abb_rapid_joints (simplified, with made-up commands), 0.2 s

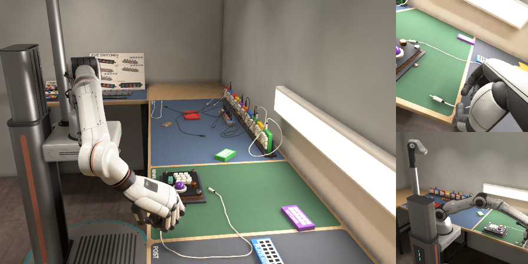R joints 77 58 57 18 83 -109, 358 -630 53, 2 21 -98, 100 -7 0, 8, tips 24 45 155, 25 87 157, 9 61 106, -14 57 94, -30 56 84. Torso joints 498. Base. Camera 362 -1499 659, 11 93 -35, 99 -12 1
MoveAbsJ [77.1,58.2,56.7,18.2,82.6,-109.4], v10, fine, tool0;
g_MoveTo 7.8;
Set_thumb [24.0,45.4,154.9];
Set_index [25.1,87.5,156.8];
Set_middle [8.5,61.5,105.5];
Set_ring [-14.0,57.0,93.8];
Set_little [-29.9,55.5,84.5];
Set_torso [498.3];
Set_base [0.0,0.0,0.0];

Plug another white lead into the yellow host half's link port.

MoveAbsJ [76.6,55.0,64.3,20.8,78.5,-111.2], v200, fine, tool0;
g_MoveTo 7.3;
Set_thumb [24.1,45.4,154.9];
Set_index [24.4,87.4,156.7];
Set_middle [8.3,61.4,105.6];
Set_ring [-14.1,57.3,93.6];
Set_little [-29.5,55.6,84.5];
Set_base [0.0,-0.1,0.0];
